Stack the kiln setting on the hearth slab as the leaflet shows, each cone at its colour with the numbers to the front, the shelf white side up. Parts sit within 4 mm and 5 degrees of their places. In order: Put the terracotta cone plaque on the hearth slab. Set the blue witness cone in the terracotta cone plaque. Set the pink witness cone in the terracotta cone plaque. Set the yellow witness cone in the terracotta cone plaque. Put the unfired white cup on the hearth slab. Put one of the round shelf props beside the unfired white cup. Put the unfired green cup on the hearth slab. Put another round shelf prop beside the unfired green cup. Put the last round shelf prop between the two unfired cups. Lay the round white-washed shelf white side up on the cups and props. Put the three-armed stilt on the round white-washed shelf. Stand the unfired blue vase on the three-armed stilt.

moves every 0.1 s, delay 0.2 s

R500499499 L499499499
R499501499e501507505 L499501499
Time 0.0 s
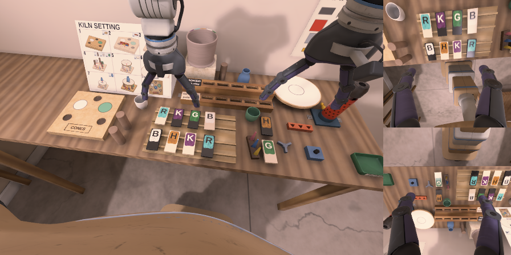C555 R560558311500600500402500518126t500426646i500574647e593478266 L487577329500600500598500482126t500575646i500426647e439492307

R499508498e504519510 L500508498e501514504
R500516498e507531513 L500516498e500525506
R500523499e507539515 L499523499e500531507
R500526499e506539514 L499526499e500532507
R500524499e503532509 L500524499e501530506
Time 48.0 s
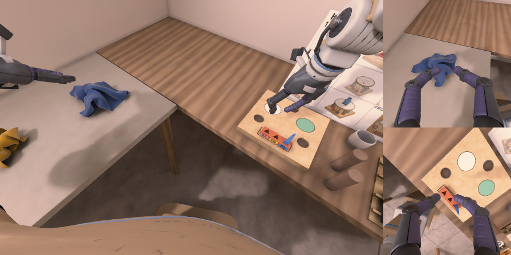C555 R565583326496598518598500522026t500478646i500521647e601491274 L413568342526567570594500465026t500521646i500479646e362538256

R496498505503485501500
R497498503502490501500
R499498501501495500500
hold
hold
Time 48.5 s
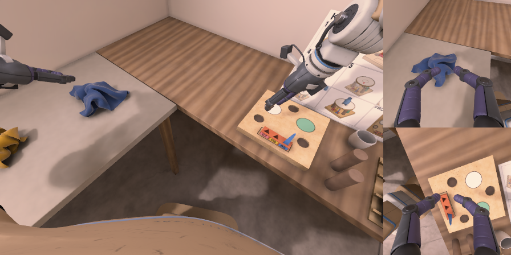C555 R562582330488597521587500550026t500478646i500521647e602492274 L413568342526567570594500465026t500521646i500479646e362538256

hold
B500498499
B499493496
B498485491
B497476486
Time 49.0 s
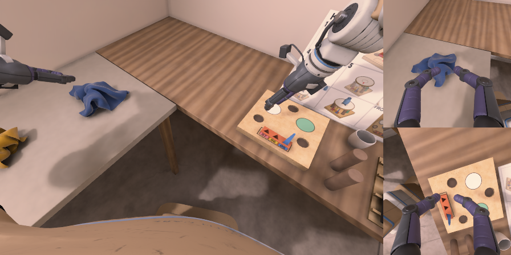C555 R562582330489597521586500550026t500478646i500521647e602492273 L413568342526567570594500465026t500521646i500479646e363538256

B496467481
B494460476
B493453472
B492447468
B492443466
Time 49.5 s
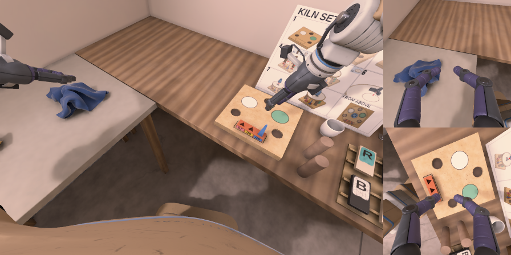C555 R563582330488597521586500550026t500478646i500521647e603492273 L414568342526567570594500465026t500521646i500479646e363538256

B491438463
B490434461
B489430459
B488429457
B488429457
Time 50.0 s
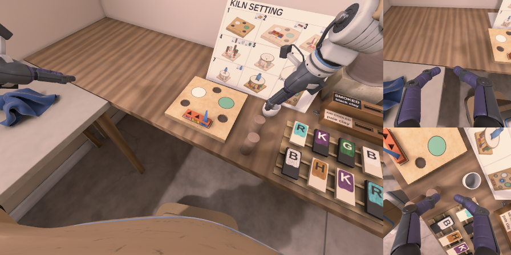C555 R563582330488597521586500550026t500478646i500521647e602492273 L414568342526567570594500465026t500521646i500479646e362538256

B489428457
B489430459
B489432460
B490435461
B491439463
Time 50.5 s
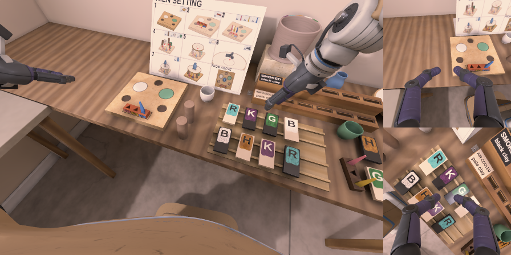C555 R562582330488597521586500550026t500478646i500521647e601492273 L413568342526567570594500465026t500521646i500479646e362538256

B492444467
B492450471
B494458475
B495464478
B496472483
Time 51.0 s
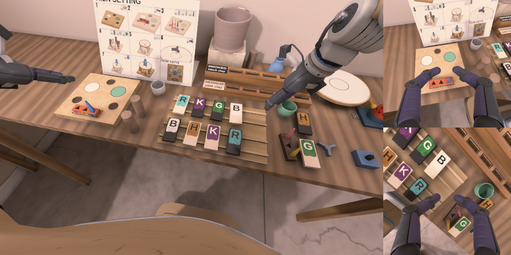C555 R562582330488597521586500550026t500478646i500521647e601492274 L413567342526567570594500465026t500521646i500479646e361538256

B497480488
B499489493
hold
hold
hold
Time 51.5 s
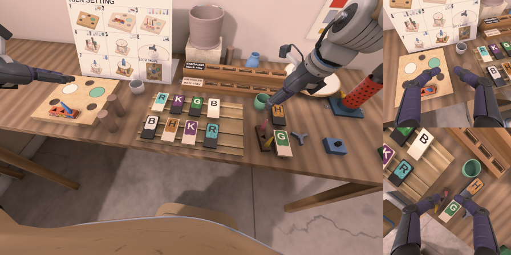C555 R562582330488597521586500550026t500478646i500521647e601492274 L413567342526567570594500465026t500521646i500479646e361538256

hold
hold
hold
hold
hold
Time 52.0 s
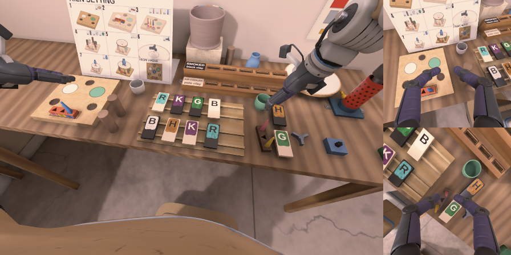C555 R562582330488597521586500550026t500478646i500521647e602492274 L413568342526567570594500465026t500521646i500479646e362538256

R501508497
R502517495
R503520495501501501500
R503519495
R502515495e506515506
R501510497e505515506
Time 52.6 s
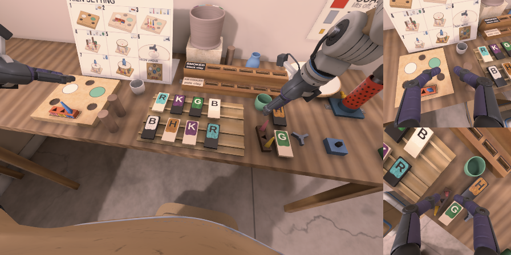C555 R563590329488597521587500550026t500478646i500521647e604496276 L413568342526567570594500465026t500521646i500479646e362538256

R501504498
hold
hold
hold
hold
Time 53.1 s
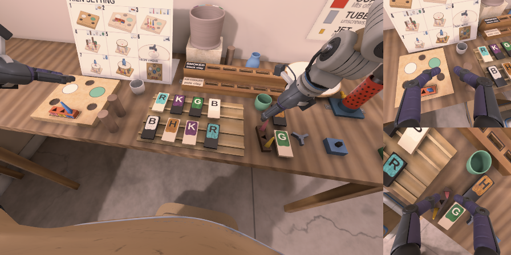C555 R563593328488597521587500550026t500478646i500521647e605500277 L413568342526567570594500465026t500521646i500479646e362538256

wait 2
R501509498
R501520498
R502526498
R501525499
R501520499500501500500
R501514499
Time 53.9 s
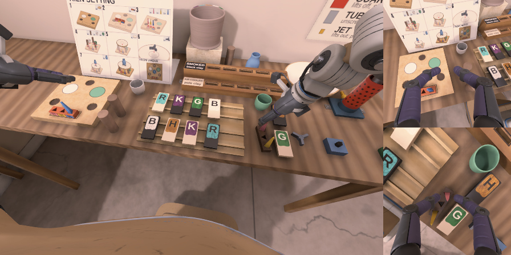C555 R563602328488597521587500550026t500478646i500521647e606506280 L413568342526567570594500465026t500521646i500479646e362538256

R501507498500500500500
hold
hold
hold
hold
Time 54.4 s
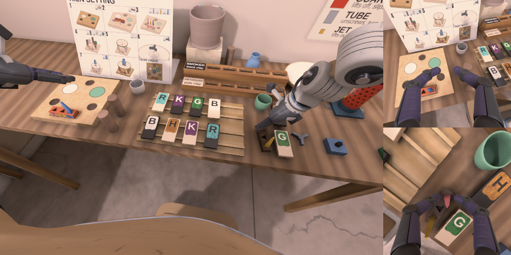C555 R563607328488597521587500549026t500478646i500521647e605509281 L413568342526567570594500465026t500521646i500479646e362538256

R500499500t500506500i500495500
R499499500
Rt500506500i500495500
Rt500506500i500495500
Rt500506500i500495500
Rt500506500i500495500
Rt500502499i500497499
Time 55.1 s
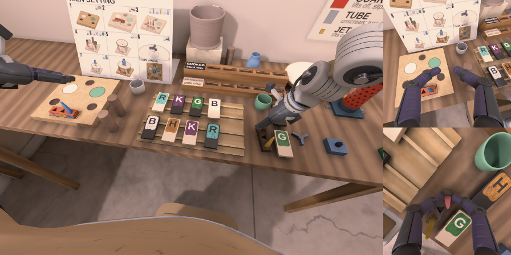C555 R563607328488597521587500549012t500487647i500515647e605509281 L413568342526567570594500465026t500521646i500479646e362538256

Rt500502498i500496498
hold
hold
R500494499
R500488499
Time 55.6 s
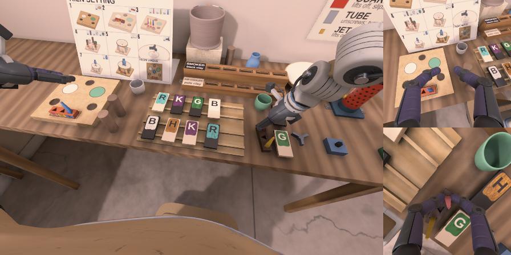C555 R563607328488597521587500549010t500487646i500514647e605509281 L413568342526567570594500465026t500521646i500479646e362538256

R501483498500501500500
R501481498499503500500
R501481498497512501500
R501483498496522501500
R501484498495528501500
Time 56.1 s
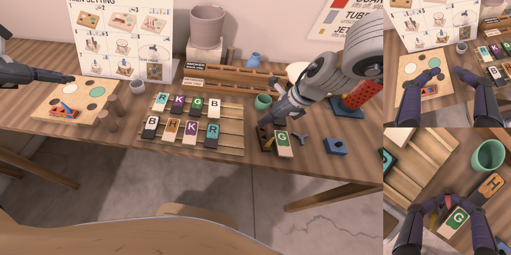C555 R563599328489597520591501542010t500487646i500514647e605504279 L413568342526567570594500465026t500521646i500479646e362538256

R500485497494531500500
R500486498495532500500
R501487498495532500500e484493504
R501487497496532499500e485494504
R501488497496532499500e485497505
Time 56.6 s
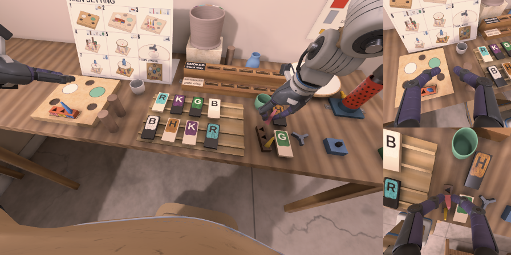C555 R563593327497599515600504493010t500487646i500514647e599501280 L413568342526567570594500465026t500521646i500479646e362538256

R501488497497532499500
R501488498498533498500
R501488498498533497500
R500488497499533497500e479493503
R500488497500533496500e477488500
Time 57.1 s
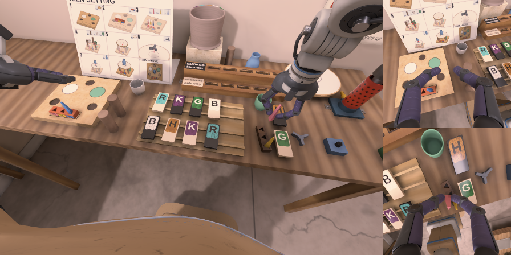C555 R564587326507599508579500438010t500487646i500514647e592499282 L413568342526567570594500465026t500521646i500479646e362538256

R501488497500532496500e477490500
R501487498501532496500e477492500
R501487498501532496500e477492499
R501487497502530495500e476491498
R501487497502528495500e478493498
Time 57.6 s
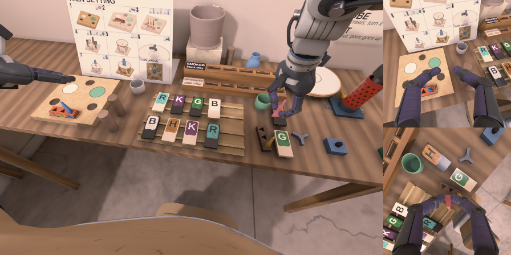C555 R564580325516599501530496405010t500487646i500514647e582493282 L413568342526567570594500465026t500521646i500479646e362538256

R501488497502523496500e482495498
R501489497502518497500e485496498
R502491497501513497500e488499499
R501493498501509498500e491499499
hold
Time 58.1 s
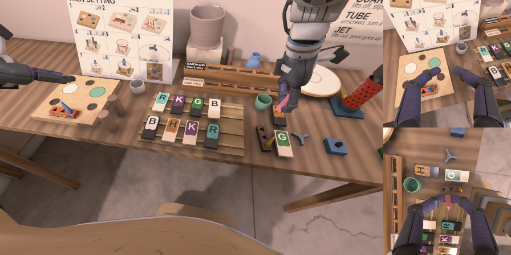C555 R564575324523597496487499401010t500487646i500514647e574490280 L413568342526567570594500465026t500521646i500479646e362538256

hold
hold
R501499498500500500500
hold
B500504503
B501512507
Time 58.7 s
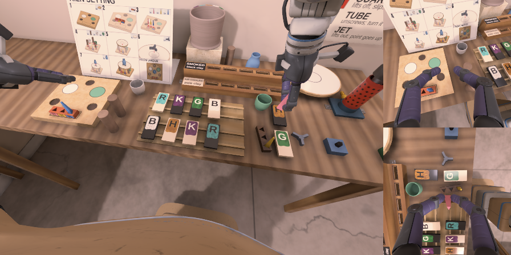C555 R564574324524597495481500402010t500487646i500514647e573490280 L413568342526567570594500465026t500521646i500479646e362538256

B502521513
B503529518
B504536523
B504544528
B505550531
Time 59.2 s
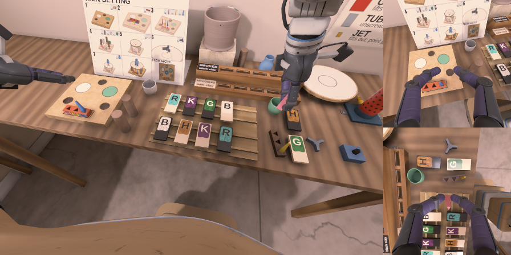C555 R564574324524597495481500402010t500487646i500514647e572490280 L413568342526567570594500465026t500521646i500479646e361538256

B505556535
B505563539
B505565541
B505569543
B505572545
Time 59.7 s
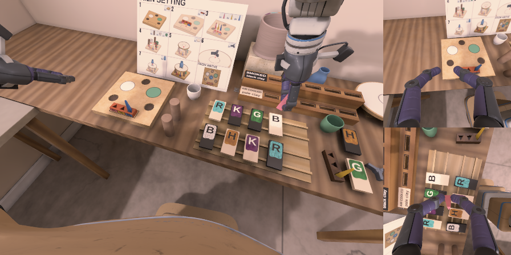C555 R564574324524597495481500402010t500487646i500514647e577490277 L413568342526567570594500465026t500521646i500479646e366538257

B505572545
B506573546
B506571544
B505569543
B505563540
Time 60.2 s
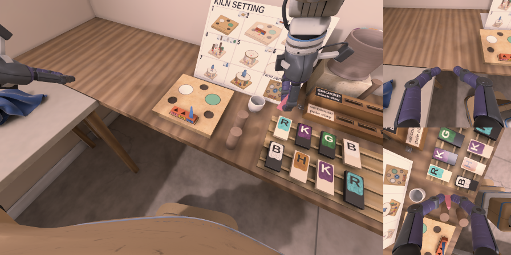C555 R564574324524597495481500402010t500487646i500514647e573490280 L413568342526567570594500465026t500521646i500479646e362538256

B505561538
B504554534
B504548530
B504541526
B503535522
